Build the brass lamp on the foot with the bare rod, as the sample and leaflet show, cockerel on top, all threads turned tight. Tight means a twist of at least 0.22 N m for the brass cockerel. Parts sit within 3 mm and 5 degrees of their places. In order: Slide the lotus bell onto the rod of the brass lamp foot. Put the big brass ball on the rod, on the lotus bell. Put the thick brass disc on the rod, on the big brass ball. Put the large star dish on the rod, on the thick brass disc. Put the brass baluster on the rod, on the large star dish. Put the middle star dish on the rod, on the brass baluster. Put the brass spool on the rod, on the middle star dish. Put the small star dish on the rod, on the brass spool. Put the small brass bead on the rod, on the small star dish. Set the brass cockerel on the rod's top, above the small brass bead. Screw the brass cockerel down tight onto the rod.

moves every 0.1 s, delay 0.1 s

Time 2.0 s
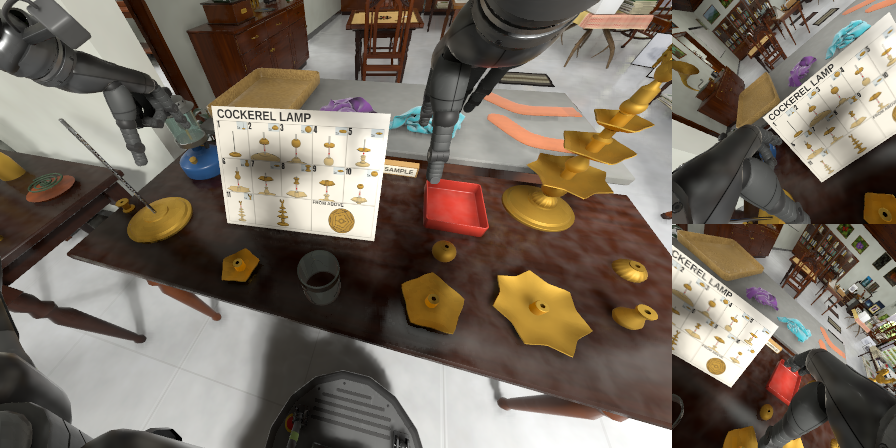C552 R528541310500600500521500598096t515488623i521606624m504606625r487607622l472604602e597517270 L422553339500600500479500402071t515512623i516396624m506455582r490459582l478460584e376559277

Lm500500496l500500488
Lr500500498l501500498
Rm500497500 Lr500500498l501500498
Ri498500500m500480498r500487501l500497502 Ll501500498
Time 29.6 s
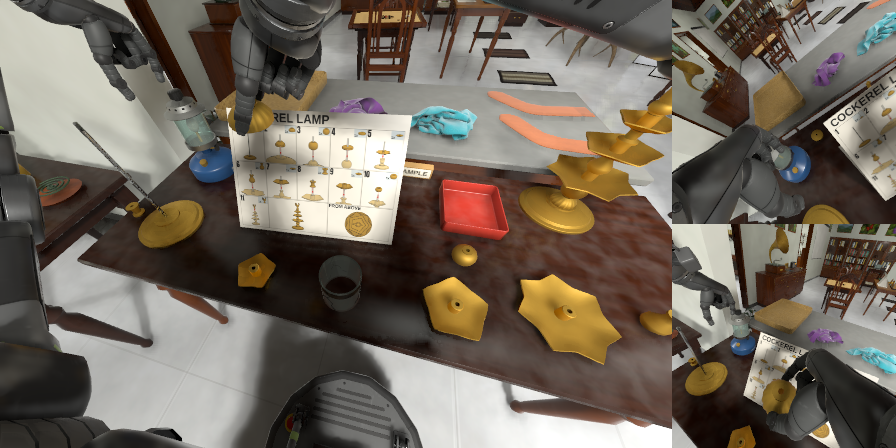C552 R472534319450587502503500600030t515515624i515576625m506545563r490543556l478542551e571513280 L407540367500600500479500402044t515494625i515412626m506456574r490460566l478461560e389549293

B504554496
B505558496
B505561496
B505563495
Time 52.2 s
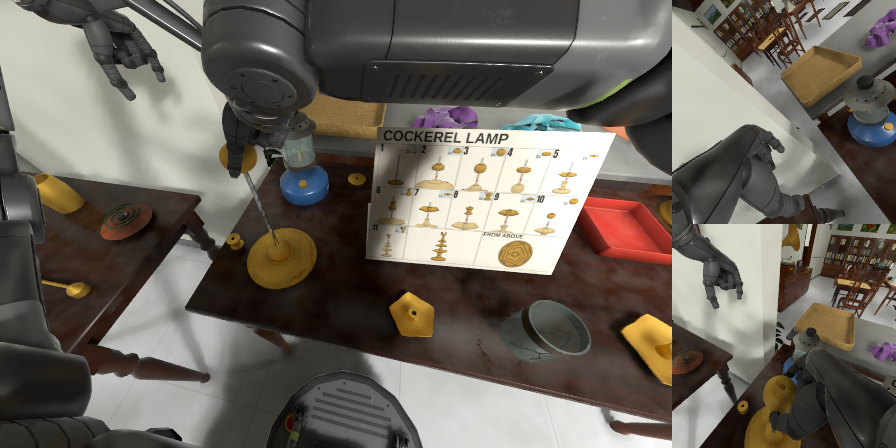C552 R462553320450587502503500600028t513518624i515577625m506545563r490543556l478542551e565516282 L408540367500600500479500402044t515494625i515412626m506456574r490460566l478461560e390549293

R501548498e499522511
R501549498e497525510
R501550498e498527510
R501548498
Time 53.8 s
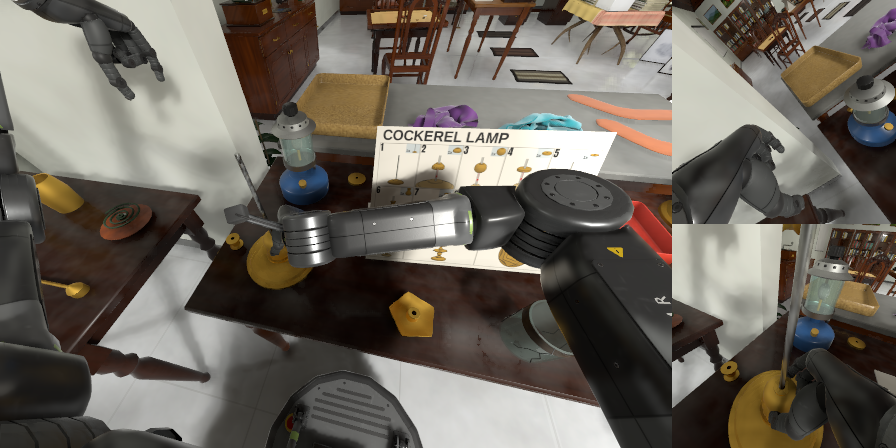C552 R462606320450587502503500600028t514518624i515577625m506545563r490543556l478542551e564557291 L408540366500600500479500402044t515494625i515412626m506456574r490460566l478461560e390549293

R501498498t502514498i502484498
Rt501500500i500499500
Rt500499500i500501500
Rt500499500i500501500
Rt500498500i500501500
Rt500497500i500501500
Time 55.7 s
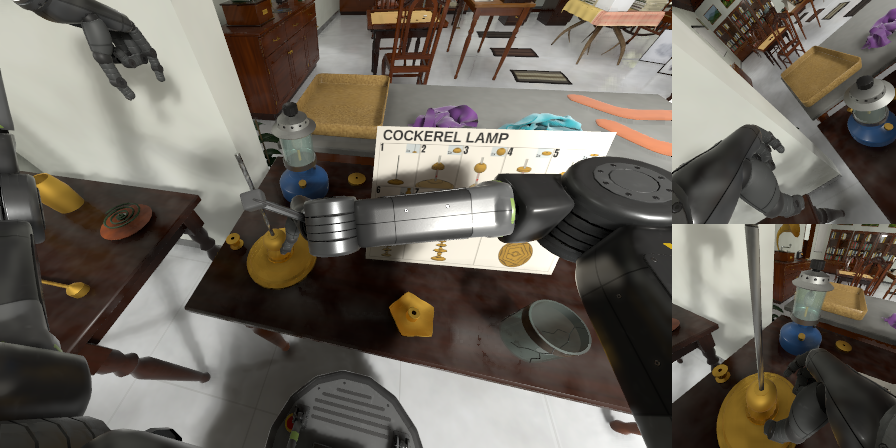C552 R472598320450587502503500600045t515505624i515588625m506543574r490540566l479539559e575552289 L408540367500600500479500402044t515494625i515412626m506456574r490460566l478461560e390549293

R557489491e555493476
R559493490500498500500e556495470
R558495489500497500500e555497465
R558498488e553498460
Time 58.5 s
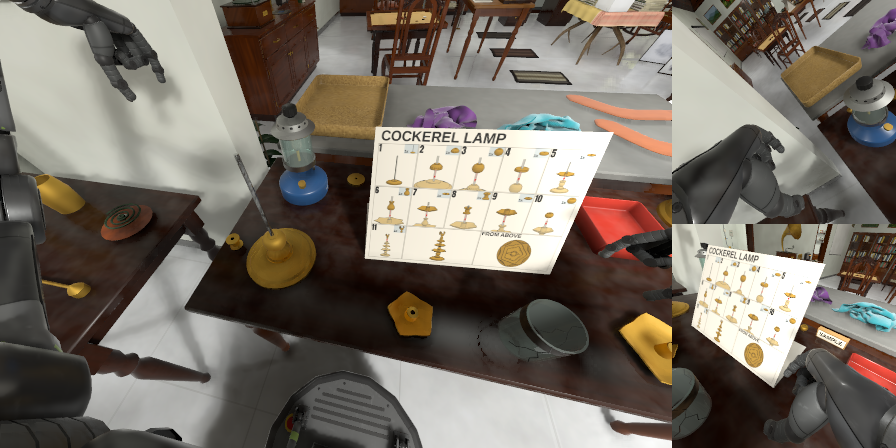C552 R630599293450586491482499598045t515505624i515588625m506543574r490540566l479539559e635554201 L407540367500600500479500402044t515494625i515412626m506456574r490460566l478461560e389549294

R550505487499498500500
R542503489500498500500
R532503491
R520502494500499499500
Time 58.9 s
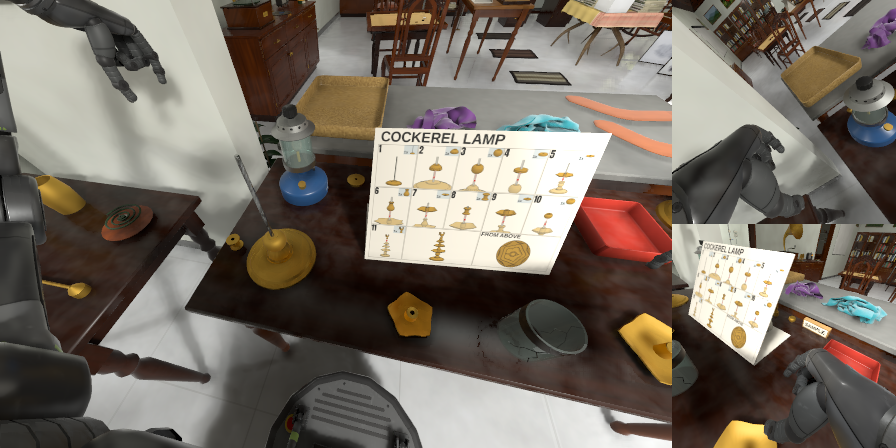C551 R650602288450586490478499598045t515506624i515588625m506543574r490540566l479539559e635554210 L407540367500600500479500402044t515494625i515412626m506456574r490460566l478461560e389549294

hold
hold
R499498499
hold
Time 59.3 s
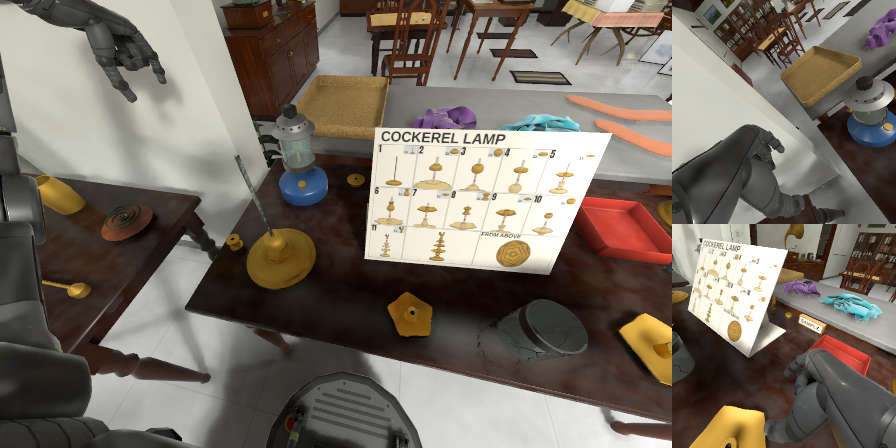C552 R655602287451587489477499597045t515506624i515588625m506543574r490540566l479539559e635554213 L407540367500600500479500402044t515494625i515412626m506456574r490460566l478461560e389549294

B500499500
B498492500
B495480500
B490465500
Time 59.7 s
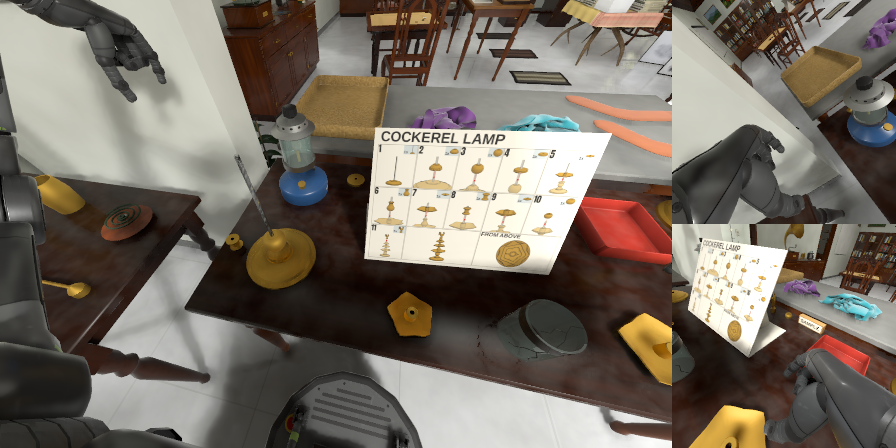C552 R656602287451587489477500597045t515506624i515588625m506543574r490540566l479539559e636554213 L407541367500600500479500402044t515494625i515412626m506456574r490460566l478461560e390549293

B487453500
B485444500
B484440500
B484440500
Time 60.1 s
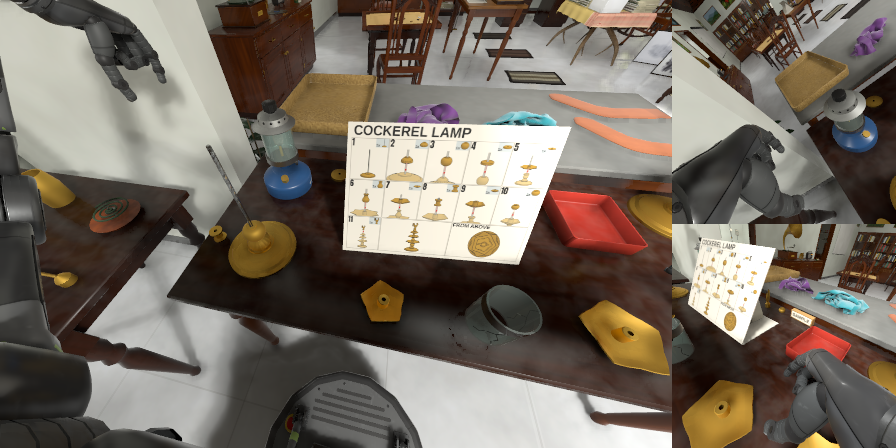C552 R656602287451587489478500597045t515506624i515588625m506543574r490540566l479539559e636554213 L408540367500600500479500402044t515494625i515412626m506456574r490460566l478461560e389549294

B485446500
B488454500
B491465500
B495479500
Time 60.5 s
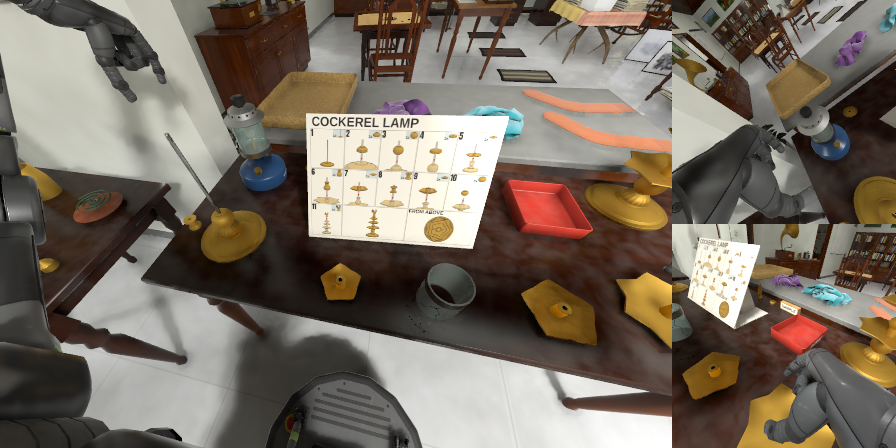C551 R655603287451586489477500597045t515505624i515588625m506543574r490540566l479539559e634554214 L407540367500600500479500402044t515494625i515412626m506456574r490460566l478461560e388549294

hold
hold
hold
hold
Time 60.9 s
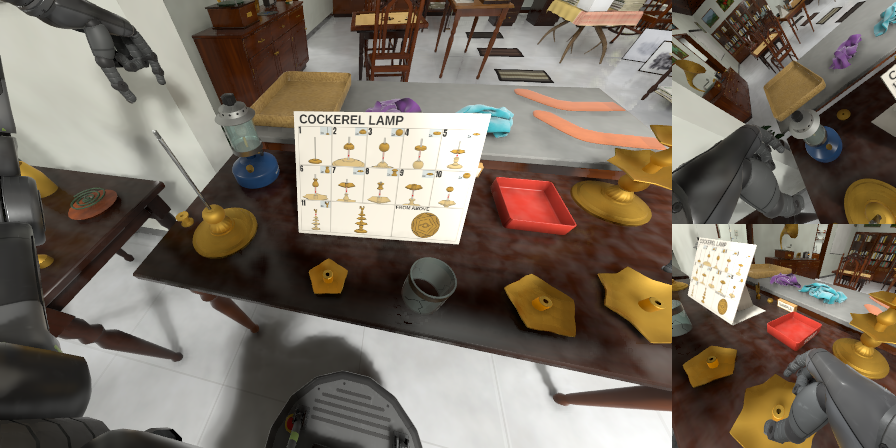C551 R655602287451587489477500597045t515506624i515588625m506543574r490540566l479539559e635554213 L406541368500600500479500402044t515494625i515412626m506456574r490460566l478461560e388549294

hold
hold
hold
hold
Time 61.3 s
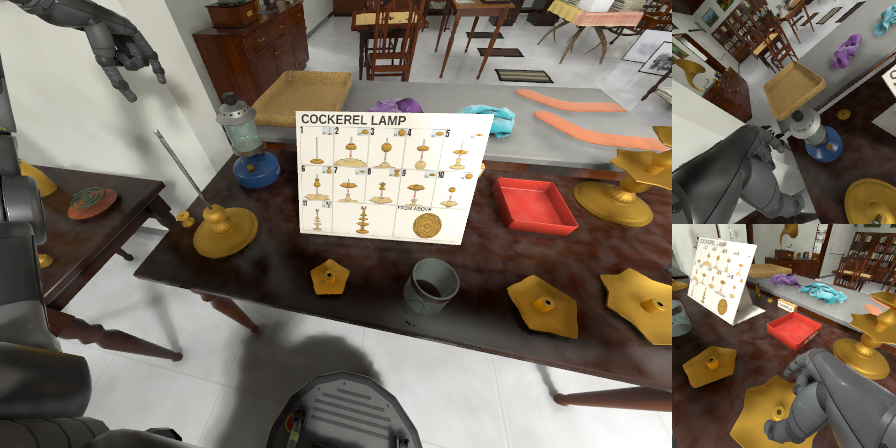C552 R656602287451587489477500597045t515506624i515588625m506543574r490540566l479539559e635554213 L407540367500600500479500402044t515494625i515412626m506456574r490460566l478461560e389549294

R500509499t500503500i500497500 L508503505
R502520499t500508500i500492500 L520506511
R503525499t500512500i500488500 L534509519500499499500
R503521500t500501500i500499500 L540510523
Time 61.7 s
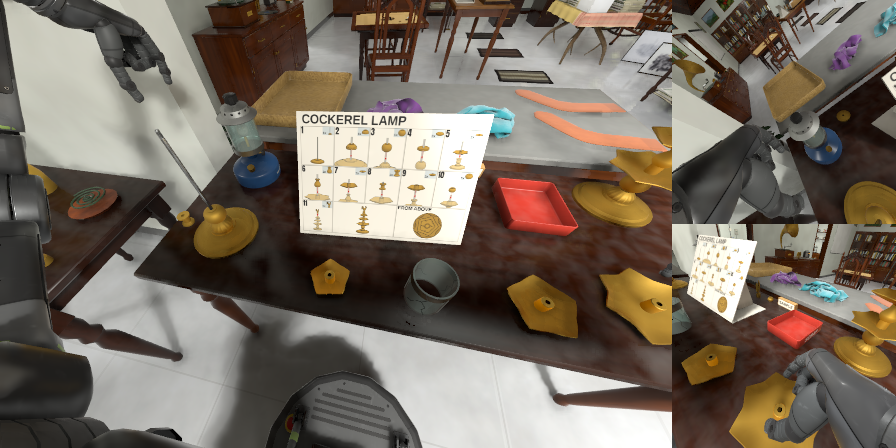C551 R656606287451587489477500597041t515508624i515584625m506543574r490540566l479539559e636555215 L411542369500600500479500402044t515494625i515412626m506456574r490460566l478461560e391550295

R501512500t501508500i501492500m500500499r500500499l500500499 L545512527500498499500
R500504499t500499500i500497500m500501500r499500500l500500501 L546513527500498498500
R499499499t500503500i500495500m500500501 L547514528500497497500
Ri500498500m500500501r500500501l500500501 L546516527500496497500
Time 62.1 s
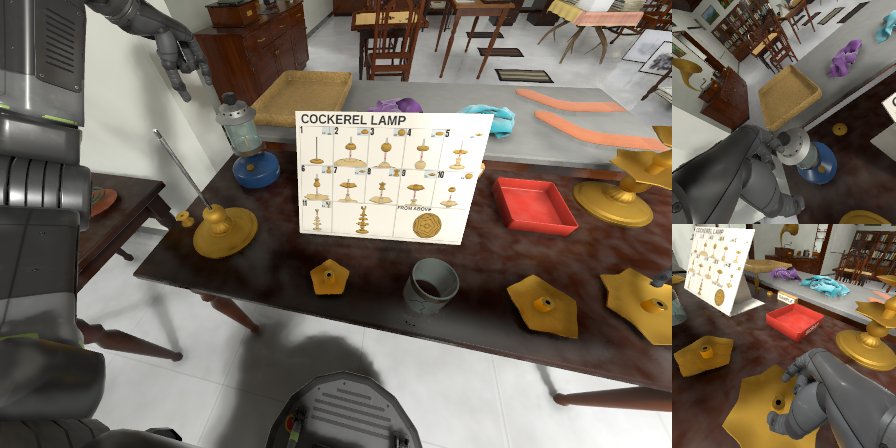C552 R657612287451587489477500597028t515516624i515575625m506544574r490540565l479539559e635557216 L428546379502600500482500402044t515494625i515412626m506456574r490460566l478461560e401550303

Rt501512499i501488498m500500498r500501499l500500498 L545519528500496497500
Rt500501500i500499500m500500499r500501500l501500500 L544521528500495496500
Rt500503500i500498500 L542526527500494495500
Rt499497501i499506501m500500501r500500501l500500501 L540529525500494495500
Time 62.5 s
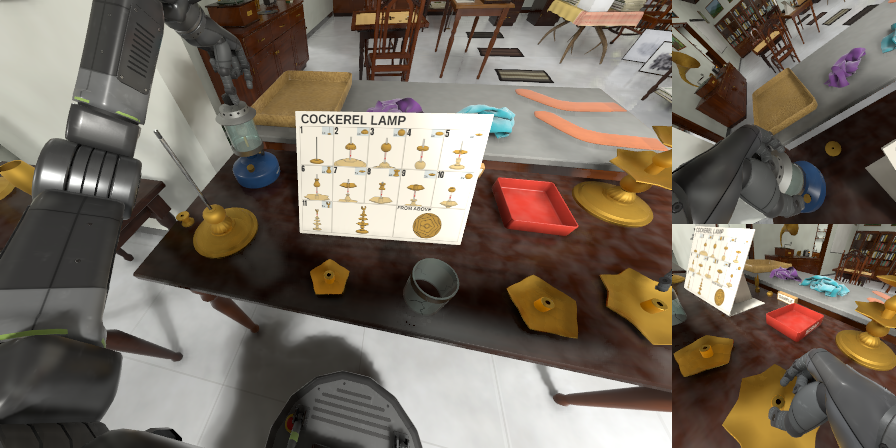C552 R657612287451587489477500597020t515521624i516569625m506544573r490540566l478539559e635557216 L444552389505600499486500401044t515494625i515412626m506456574r490460566l478461560e414551309

Rt500499500 L535535523500493494500
L531539521501492494500
L525546519501491493500
L520549517501490492500e511524501
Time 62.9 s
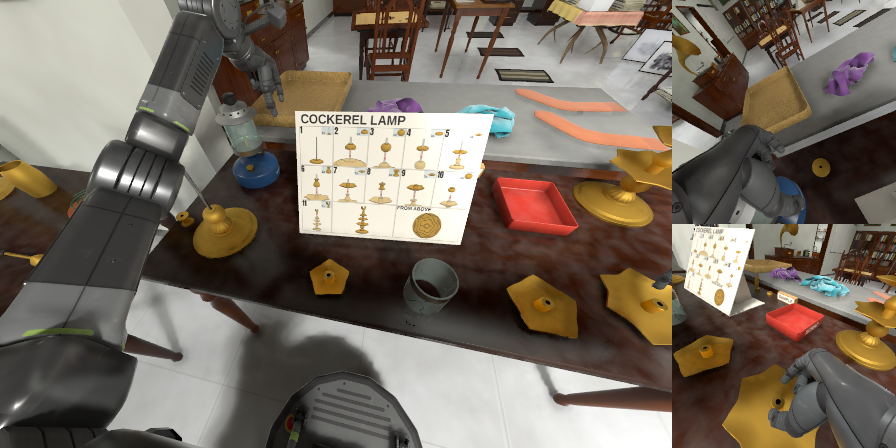C552 R657612287451587489477500597024t515519624i515574626m506544574r490540566l478539560e635557216 L461567400514599499496500400044t515494625i515412626m506456574r490460566l478461560e425556313

L514553514501489491500e506527498
L509554511501489491500
L504556509502488490500
L500556509502488490500
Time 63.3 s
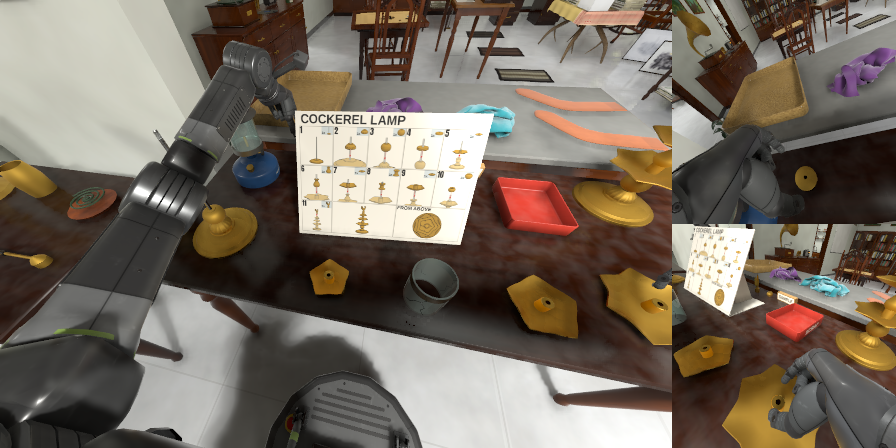C552 R657612287451587489477500597025t515519624i515574626m506544574r490540566l478539560e635557216 L468588407524597502510500401044t515494625i515412626m506456574r490460566l478461560e428566312

L497553509502489491500
L496547509502490492500
L495537507502491494500
L496527505502494495500
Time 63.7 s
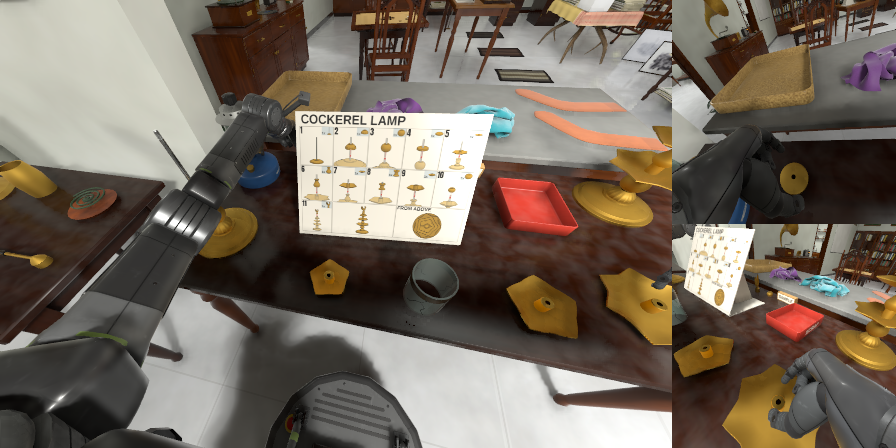C552 R657612287451587489477500597025t515519624i515574626m506544574r490540566l478539560e635557216 L468608411535593509525500403044t515494625i515412626m506456574r490460566l478461560e429578310

L497513503501497497500
hold
hold
hold
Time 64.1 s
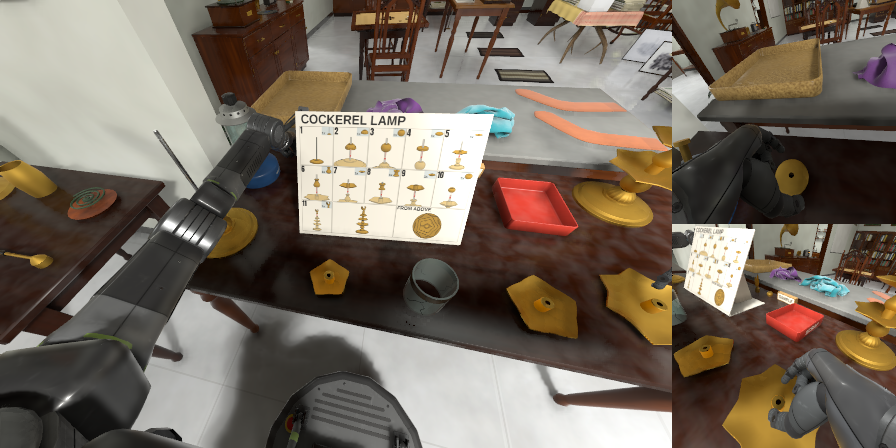C552 R657612287451587489477500597025t515519624i515574626m506544574r490540566l478539560e635557216 L468616413539591512531500405044t515494625i515412626m506456574r490460566l478461560e430581309

hold
hold
R498498500 L498499500
R497498501
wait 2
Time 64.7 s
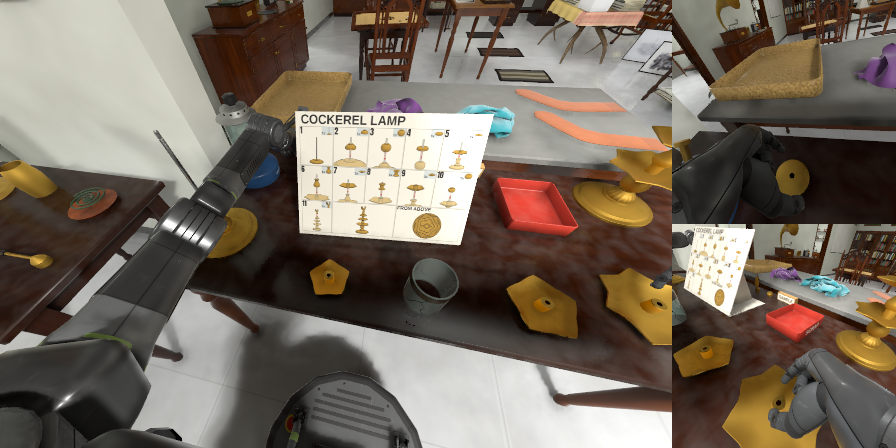C552 R656612287451587489477500597025t515519624i515574626m506544574r490540566l478539560e635557216 L467616413539591512531500405044t515494625i515412626m506456574r490460566l478461560e430581309

hold
L499507499
L500515499501499500500
L500520499
L500517499
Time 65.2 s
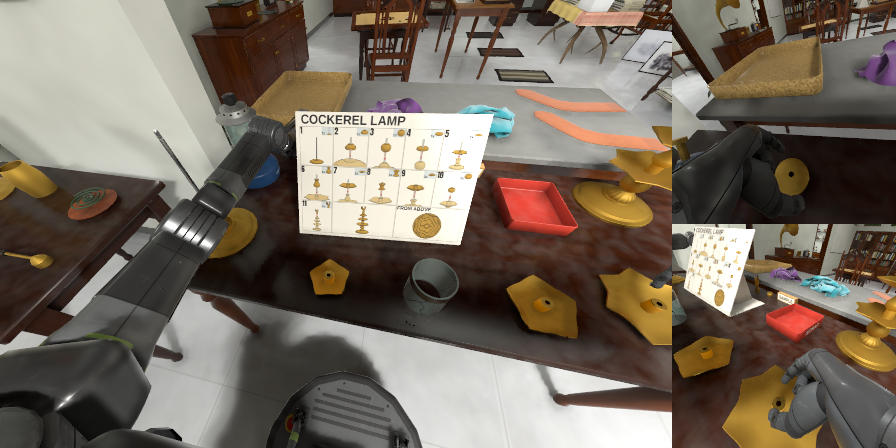C552 R656612287451587489477500597025t515519624i515574626m506544574r490540566l478539560e635557216 L467618413539591512531500405044t515494625i515412626m506456574r490460566l478461560e431582309

L499509499
hold
hold
hold
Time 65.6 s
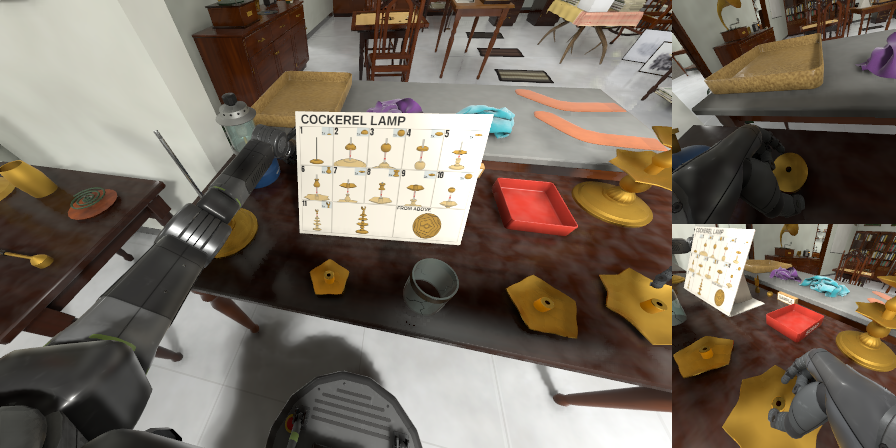C551 R656612287451587489477500597025t515519624i515574626m506544574r490540566l478539560e635557216 L468623413539591513531500405044t516494625i515412626m506456574r490460566l478461560e431584308

Lt499501499
hold
L499500499t498501500
Lt498501500
L499500499
hold
hold
Lt499495500i500503500
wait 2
Lt500495500i500503499
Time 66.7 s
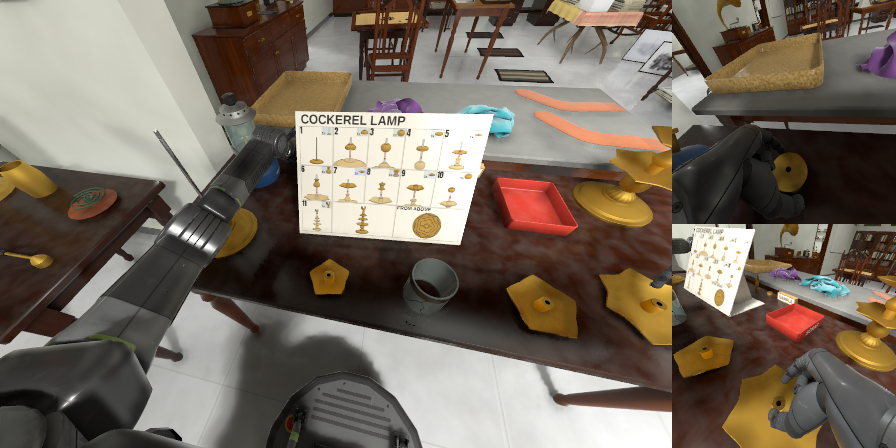C551 R656612287451587489477500597025t515519624i515574626m506544574r490540566l478539560e635557216 L468623413539591513531500405041t516492624i515415626m506456574r490460566l478461560e431584308

hold
Lt500495500i500504500
Lt499495500i500502500
Li500501500
Lt499496500
Lt499496500
Lt499496500
Lt499496500
Lt499496500
Lt499500500i500502500
Lt499490499i500511499m500500499r500500499l500500499
Lt500480497i501521498m500500497r500500497l501500497
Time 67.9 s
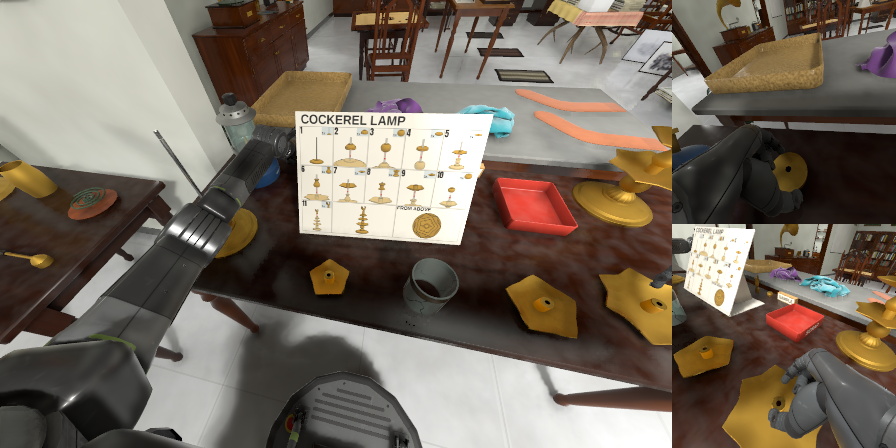C551 R656612287451587489477500597025t515519624i515574626m506544574r490540566l478539560e635557216 L468623413539591513531500405036t516487624i515417625m506456574r490460566l478461560e431584308

Lt501473495i503526496
Lt501473495i503524496m500500497r500500497l501499497
Lt501471494i503526495m500500497r500500497l501500497
Lt501472494m500500497l500500498
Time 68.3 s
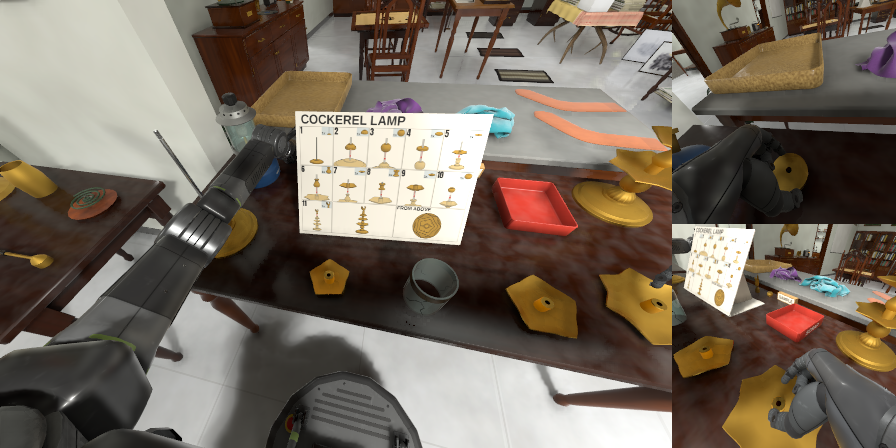C551 R656612287451587489477500597025t515519624i515574626m506544574r490540566l478539560e635557216 L468623413539591513531500405033t516487624i516420625m506456571r490460563l479461557e431584308

Lm500500497r500500497l500500498
hold
Lm501500497r500499497l500499498
L499499499
L499492499m500500497r500499498l500499498
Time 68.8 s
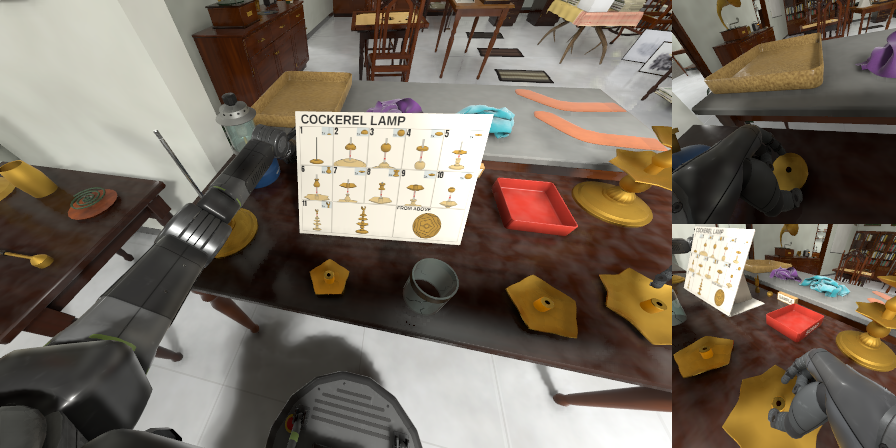C551 R656612287451587489477500597025t515519624i515574626m506544574r490540566l478539560e635557216 L468623413539591513531500405033t516486624i516420625m506456567r490460559l479460554e431584308

L499482499
L501468498e493488504
L502457496m500499499r499499499l500499499
L503449493500501500500
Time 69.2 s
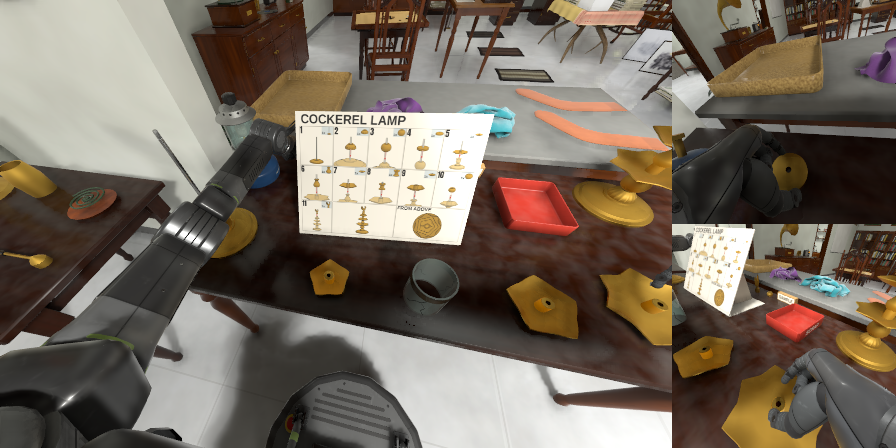C552 R656612287451587489477500597025t515519624i515574626m506544574r490540566l478539560e635557215 L468619412538591513531500405032t515486624i516420625m506456564r490459557l478459552e430582308

L505444491500502499500
L506442489
L506443487500502500500
L505443484500503500500
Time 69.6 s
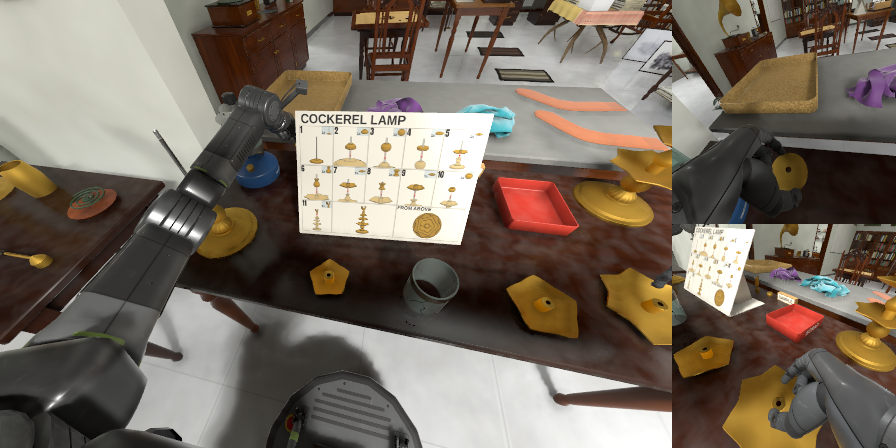C552 R656612287451587489477500597025t515519624i515574626m506544574r490540566l478539560e635557215 L470597409539591513530500405033t515486624i516420625m506455563r490458556l478458551e427575310

L503443482500504500500
L500444480500504500500
L497445478500505500500e492477502
L492448474500506500500e487478500
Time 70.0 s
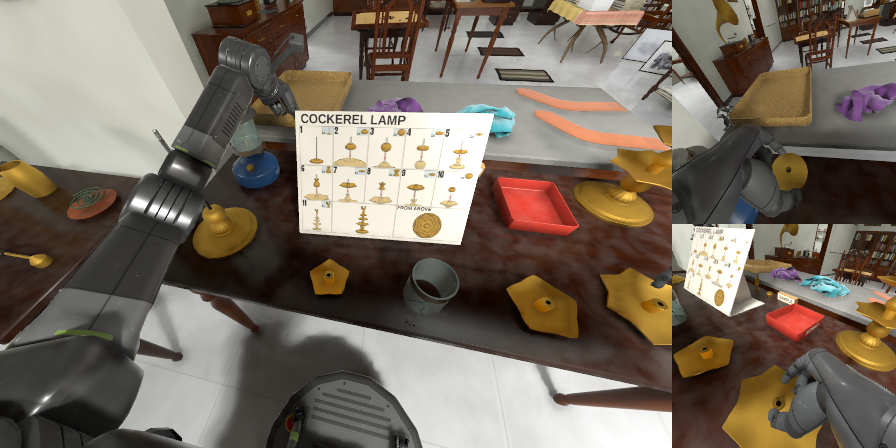C552 R656612287451587489477500597025t515519624i515574626m506544574r490540566l478539560e635557215 L472576403539591511526501403033t515486624i516420625m506455563r490458556l478458551e425568311

L486451472499507500500
L478456469499508500500t503473494r500499499
L471460468500509499500
L464467467500510499500
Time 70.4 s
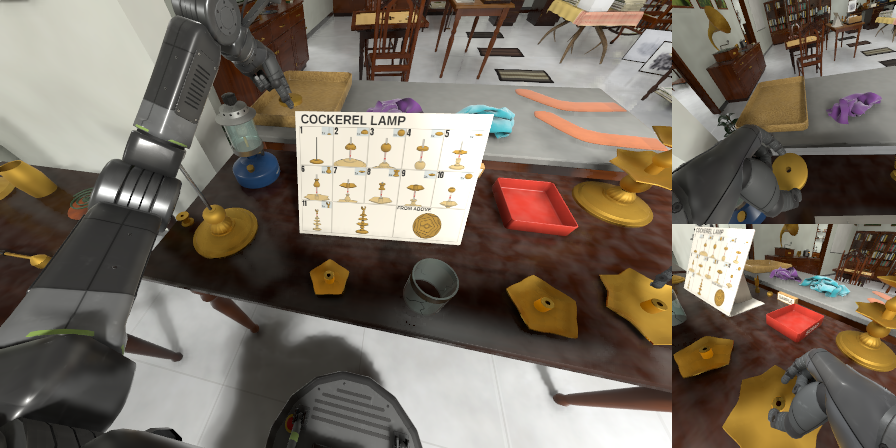C552 R656612287451587489477500597025t515519624i515574626m506544574r490540566l478539560e635557216 L467557393540591508517501402033t515486624i516420625m506455563r490458556l478458551e419561311

L459473467500512500500
L456479468499515500500
L453483469499517500500
R499499499 L452487470499518500500
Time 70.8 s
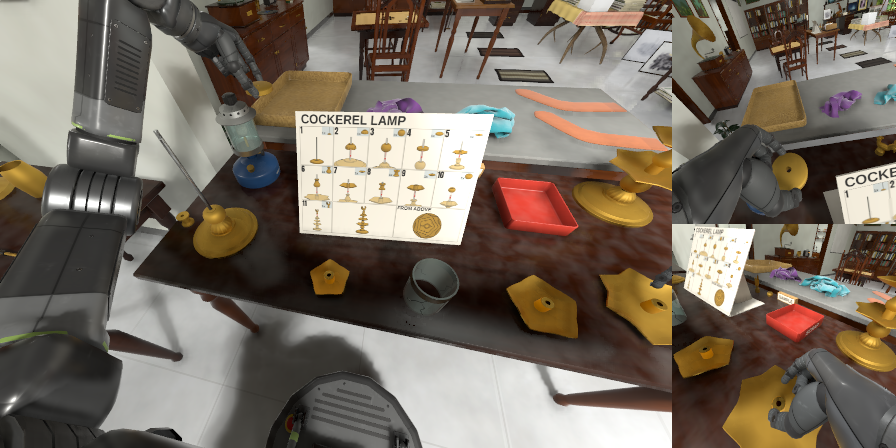C552 R656612287451587489477500597025t515519624i515574626m506544574r490540566l478539560e635557216 L453546380540591502502501400033t516485624i516420625m506455563r490457556l478458551e407559306

L450490470500518500500
L450493471500519500500
L449494471500519500500e475494482
L451496472499519500500e474489479
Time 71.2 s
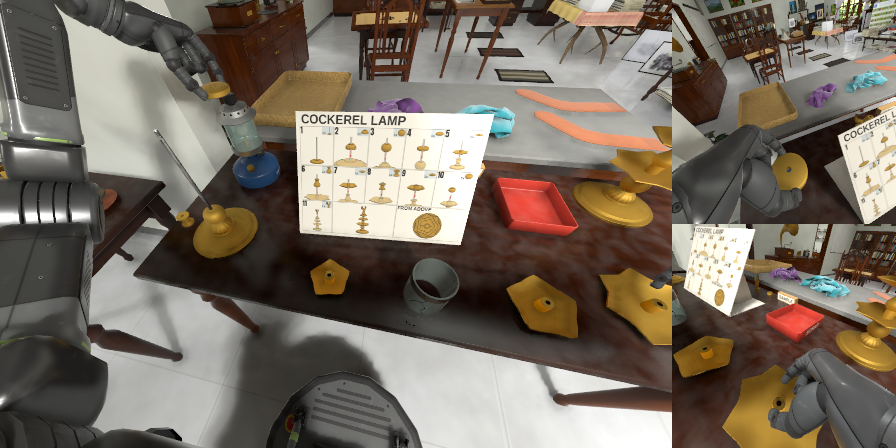C552 R656612287451587489477500597025t515519624i515574626m506544574r490540566l478539560e635557216 L434542368539592492478501403033t516485624i516420626m506455563r490457556l478458551e396558299

L451497471499517500500e473487477
L455499471500515500500e475489477
L461500473500512499500e479493478
L474502477500509499500e483497480
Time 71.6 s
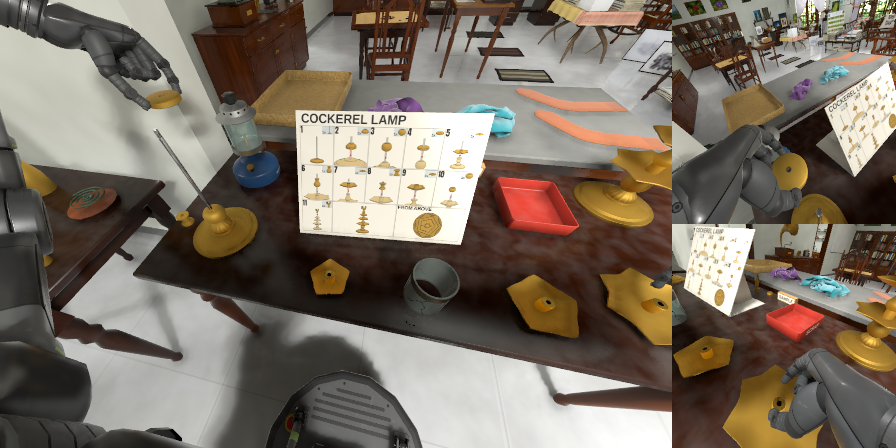C552 R656612287451587489477500597025t515519624i515574626m506544574r490540566l478539560e635557216 L416542356536592483455500410033t516485624i516420626m506455563r490457556l478458551e386554291

L486504480499506500500e487500484
L496503487
hold
L500498499
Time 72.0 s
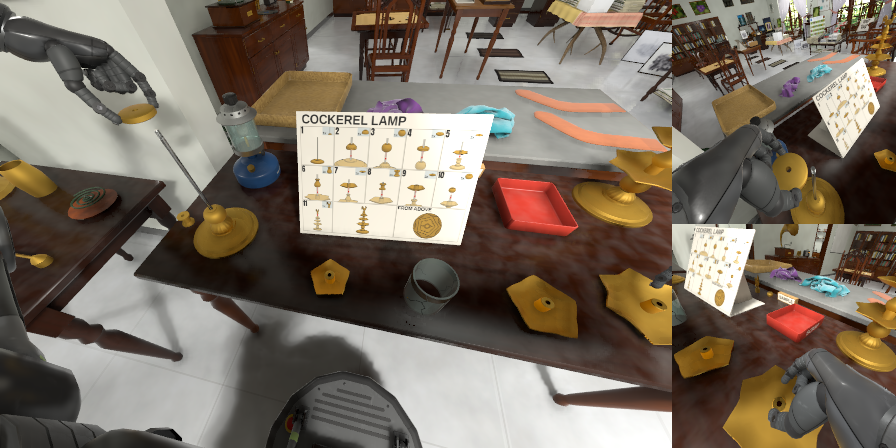C551 R656612287451587489477500597025t515519624i515574626m506544574r490540566l478539560e635557216 L409544349535591479447500415033t516485624i516420626m506455563r490457556l478458551e380553284

Lt504473494i502527494
hold
hold
hold
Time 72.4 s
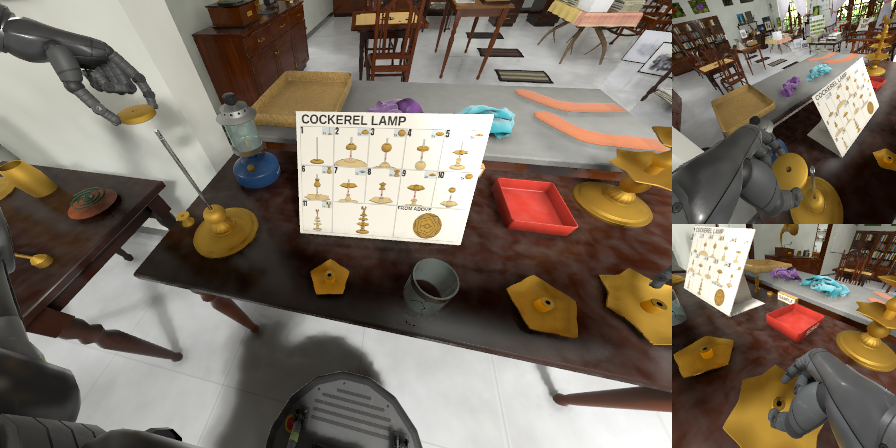C552 R656612287451587489477500597025t515519624i515574626m506544574r490540566l478539560e635557216 L409544349535591479447500415033t517486624i515420625m506455563r490457556l478458551e380553284

Lt501473494
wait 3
Lt499473494
L500499499
hold
